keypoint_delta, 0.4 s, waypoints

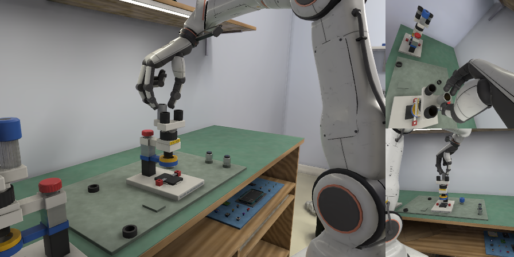R -88 92 804, -5 100 4, -92 -3 -38, 30, tips 21 41 176, 33 92 178, 9 92 178, -14 57 94, -31 55 84. Base. Camera 359, 0 21 98, 100 -1 0

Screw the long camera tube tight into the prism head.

R497501501476498508525500485t500506500i500493500m500494500r500500499l500500500 B500500500
